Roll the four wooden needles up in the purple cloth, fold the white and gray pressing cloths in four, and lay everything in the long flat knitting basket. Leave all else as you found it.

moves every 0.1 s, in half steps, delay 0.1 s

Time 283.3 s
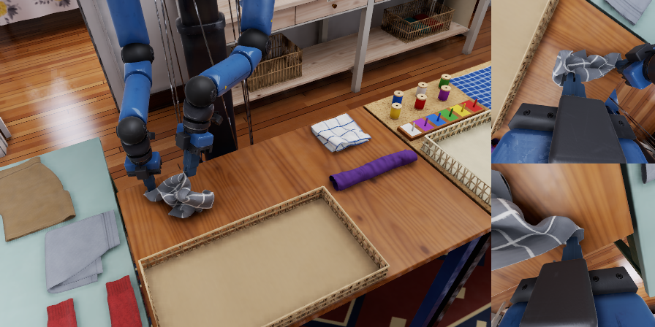C544 R410717452500600500400500495000e402646527 L446684432476592470431505572002e494639518

L495506470494500498500
L495508470495500496500
L493508469493500497500
L493508469493500497500
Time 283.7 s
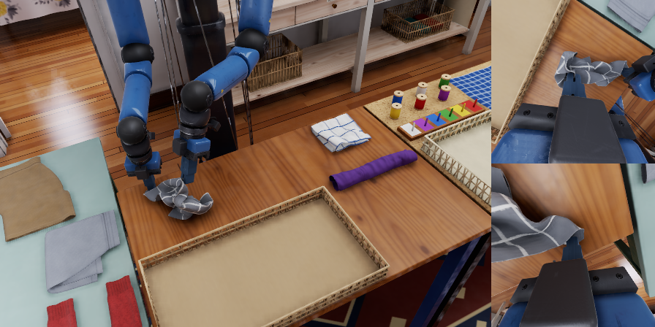C544 R410717452500600500400500495000e402646527 L445685425478591465431511572002e492638515

L494508467493500497500
L492508466491500496500
L490510466491500496500
L490512466493500497500
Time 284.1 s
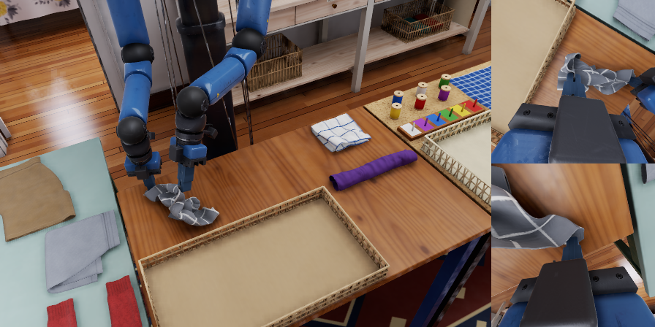C544 R410717452500600500400500495000e402646527 L443685419480589460431516571002e490636511

L490510466493500497500
L494508478
L498506490
hold
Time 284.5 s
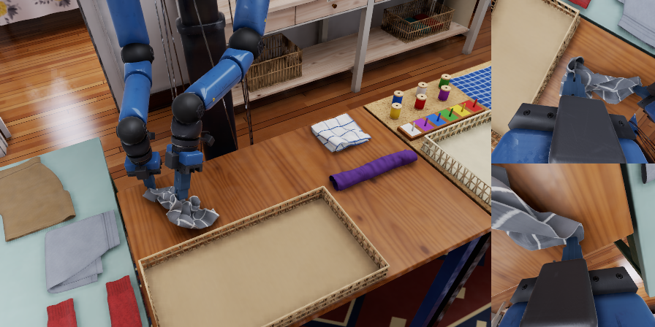C544 R410717452500600500400500495000e402646527 L442686415481588457431520570002e489634509

hold
hold
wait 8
R501500498500504500500
R501494498
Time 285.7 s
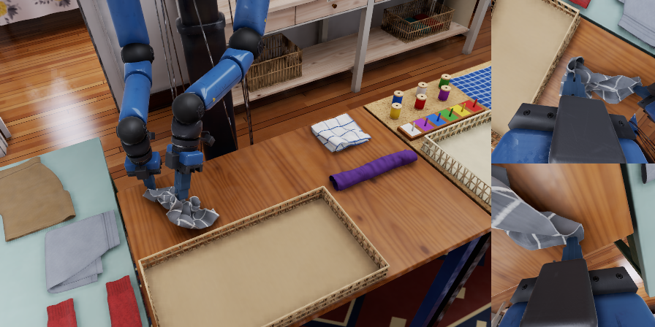C544 R410716452500600500400500496000e402646527 L442686415481588457431520570002e489634509

R499490497500504500500
R499490497502506501510
R501492498500516500507
R501492498500526500510
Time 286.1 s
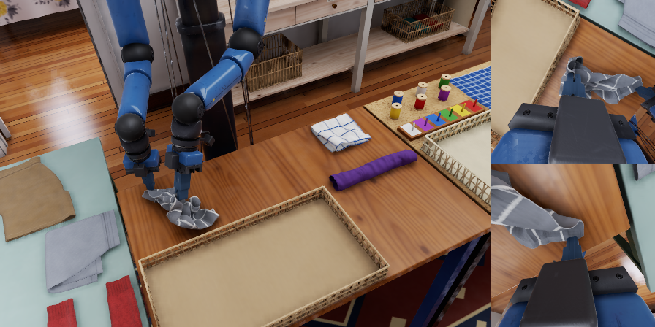C544 R410713452500600500400500503000e402646528 L442686415481588457431520570002e489634509

R499492497500528500500
R498492495500528500515
R498494495500530500500
R498496495500530500515
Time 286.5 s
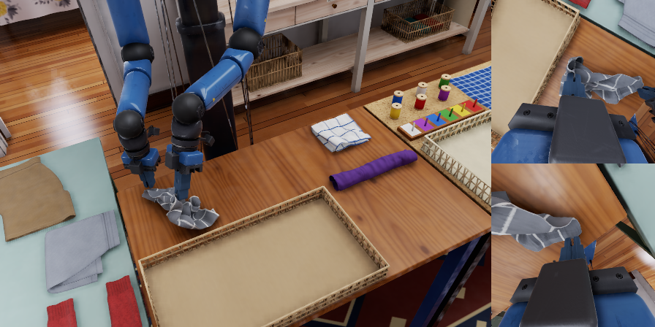C544 R409711452500600500403500525015e402646528 L442686415481588457431520570002e489634509

R498496495501530498500
R496494494501530498505
R497496492500528500500
R496498494502528501505
